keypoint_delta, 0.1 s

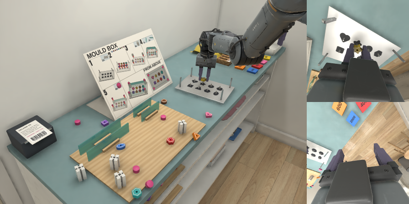R 604 457 1203, 0 100 0, 98 0 21, 94. L 262 606 1106, 0 100 0, 96 0 -27, 26. Base. Camera 655, 0 57 82, 100 -1 0

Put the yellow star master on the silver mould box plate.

R500500500 L499502500476499507524499493 B500500500
